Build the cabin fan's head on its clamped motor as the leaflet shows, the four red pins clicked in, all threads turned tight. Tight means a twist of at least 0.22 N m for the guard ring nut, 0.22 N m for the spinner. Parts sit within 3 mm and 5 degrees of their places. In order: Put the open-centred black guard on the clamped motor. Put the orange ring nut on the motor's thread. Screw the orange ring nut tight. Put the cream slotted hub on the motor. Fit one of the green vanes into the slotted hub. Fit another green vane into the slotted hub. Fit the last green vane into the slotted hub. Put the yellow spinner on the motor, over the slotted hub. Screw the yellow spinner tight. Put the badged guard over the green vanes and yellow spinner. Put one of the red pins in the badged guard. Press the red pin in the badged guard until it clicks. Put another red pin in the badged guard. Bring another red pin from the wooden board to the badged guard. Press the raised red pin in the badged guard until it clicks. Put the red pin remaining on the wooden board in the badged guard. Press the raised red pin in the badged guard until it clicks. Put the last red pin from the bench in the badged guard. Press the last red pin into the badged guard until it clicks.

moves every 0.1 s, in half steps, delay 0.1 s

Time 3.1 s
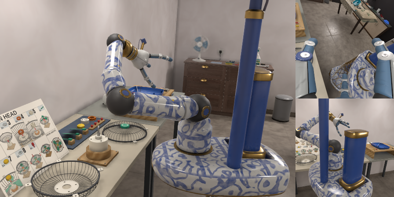C516 R517566589572552546549510413142t500418647i571541647m429541647e484576492

hold
B500497498
B502490495
B503480489
B505470483
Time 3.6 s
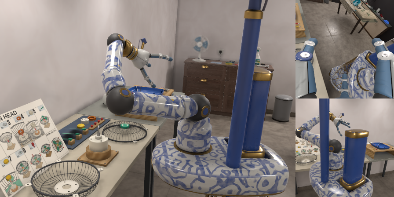C516 R517566592572552546548510413142t500418647i571541647m429541647e483576494

B506461478
B507453474
B507446470
B507441467
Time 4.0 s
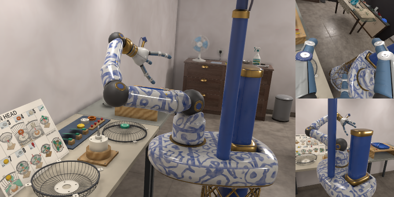C516 R518566614575552540541510410142t500418647i571541647m429541647e478576515

B508437465
B509434464
B509433463
B508434464
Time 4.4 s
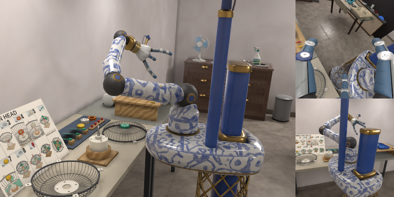C516 R523566646579552532532510406142t500418647i571541647m429541647e472576552

B508437465
B508441467
B507447470
B506454475
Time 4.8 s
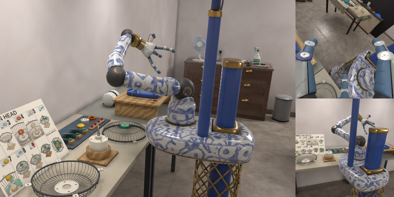C516 R530566677582552524522510403142t500418647i571541647m429541647e470576589

B505462479
B505470484
B503480489
B502490494
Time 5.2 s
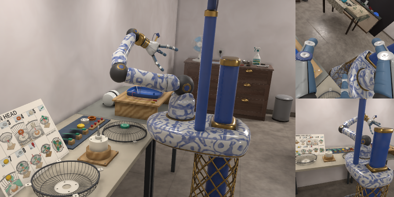C516 R536567695583552519516510402142t500418647i571541647m429541647e471576613

hold
hold
hold
hold
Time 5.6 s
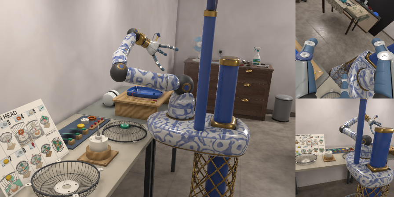C516 R537566696583552518515510402142t500418647i571541647m429541647e472576616

R489486493494488494500t500504500i497498500m503498500
R477470484485474489500t500509500i492495500m508495500
R464460478479460483500t500512500i490494500m510494500
R455458483472452476500t500510500i491495500m509495500
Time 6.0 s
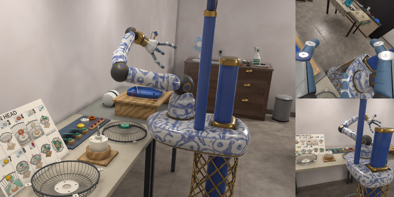C516 R534562694583549525528502404134t500425647i565537647m435537647e473575611

R443464490470450470500t500507500i491495500m509495500
R435472494472450468500t500506500i491495500m509495500
R428482497474450466500t500505500i491495500m509495500
R422490497476450466500t500506500i491495500m509495500
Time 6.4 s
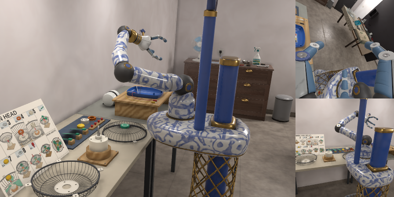C516 R521555693579539547559473424111t500435647i554531647m446531647e479571595

R414498498480452465500t500507500i491495500m509495500
R409504494482454465500t500508500i490495500m509495500
R403510487482454465500t500508500i490494500m510494500
R400516481484456465500t500508500i490494500m510494500
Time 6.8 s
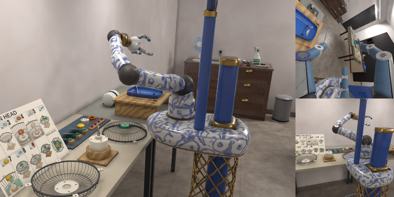C516 R502555693568529568570445453089t500443647i543525647m456525647e485572583

R398522475486456467500t500508500i490494500m510494500
R397526467488456469500t500508500i489494500m511494500
R397532457488456469500t500510500i489494500m511494500
R398536451490456469500t500512499i489493499m511493499
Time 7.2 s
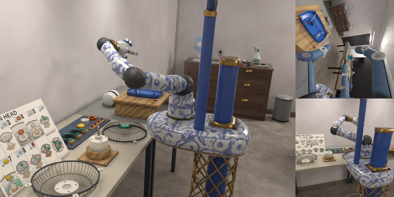C516 R479559687549522584564425482064t500453647i531518647m468518647e492573574

R400542443490458471500t500512499i495497499m505497499
R403546435490458473500t500513500i495497500m505497500
R409550426490458475500t500512500
R414552422492460474500t500503499i493496498m507496498
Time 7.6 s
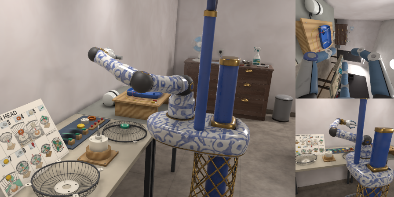C516 R457569675525520595547412506041t500468647i524513647m476514647e500575565

R422554415492460474500t500514494i479488489m521488489
R428556411492462476500t500501500i499499500m501499500
R435556406492462478500t500510497i492495496m509495496
R441556404492464478500t500496503i511507505m489506505
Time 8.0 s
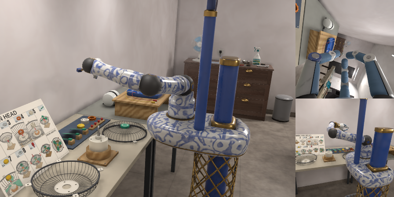C516 R439581656501522597526406521019t500477644i513507643m487507643e509576559

R451558399492464478500i508505503m492505503
R459560397493466480500
R464558392493466482500
R470558392491466483500
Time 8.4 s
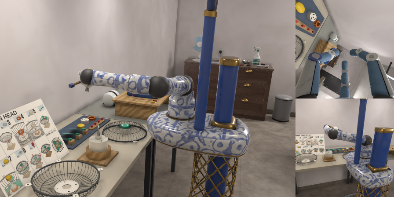C516 R428593634480528594505405530033t500475646i521512646m479512646e518577554

R480558389491466483500
R486558389493468482500
R494556386493470482500
R500556386491470483500
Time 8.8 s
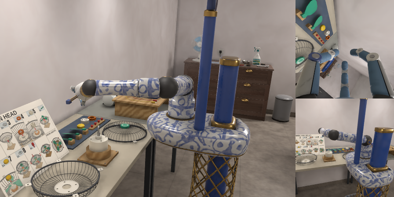C516 R423606609462537585485407533034t500475646i521512646m479512646e527576550

R508554385489470485500
R514552387489470485500
R520552386489470485500
R524550388491470485500
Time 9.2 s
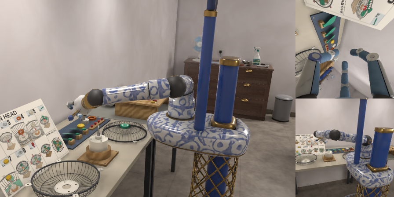C516 R425618584449547572466412534034t500475646i521512646m479512646e535575548

R530550388491472485500
R536548389489474485500
R545546391487474485500
R549544392487474485500e532492498
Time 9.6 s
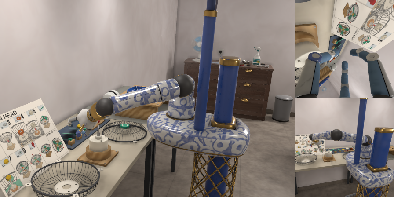C516 R431629559442558557450419531034t500475646i521512646m479512646e542573547

R553542392487474485500e528488500
R557540396487474483500e519470507
R563538397487476483500e509456513
R567534399487476485500e499454514
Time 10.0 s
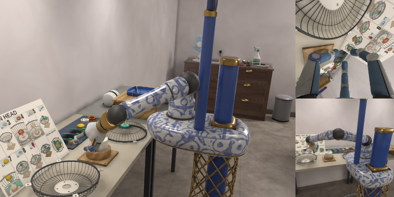C516 R443639536440569540436428527034t500475646i521512646m479512646e548570547

R573530401485478485500e499458514
R578528404485478483500e505472510
R580524410485478481500e503474510
R573522421485482483500e503482508
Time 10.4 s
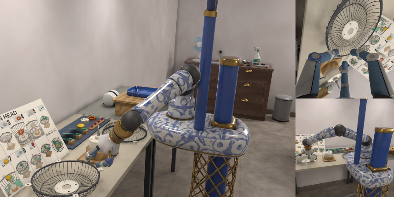C516 R459646514443579523424439522034t500475646i521512646m479512646e549562550

R541528449489488489500e498498502
R509536479494494494500e488512495
R490530497
R488520503
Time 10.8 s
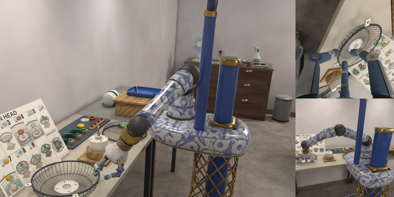C516 R466652504447584513419445520034t500475646i521512646m479512646e548562550

R492510503
R496506502
hold
hold
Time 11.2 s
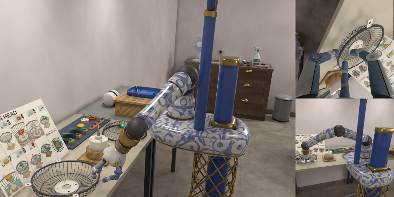C516 R465654504447584513419445520034t500475646i521512646m479512646e547564549

hold
R490522505500500498500
R483542509500498498500t500502500i498499500m502499500
R481544509t500505500i496498500m504498500
R484534507
